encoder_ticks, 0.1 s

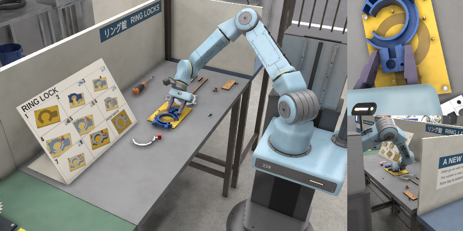R joints 131 56 46 105 9 43 57, 115 -507 877, 76 -4 -65, -6 -100 -1, 44. Torso joints 497. Camera 1214 113 1679, -73 -40 -55, -48 88 0
3541,2682,2575,3248,2155,2535,2692,44,497

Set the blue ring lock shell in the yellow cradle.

3543,2671,2577,3247,2156,2545,2693,34,497
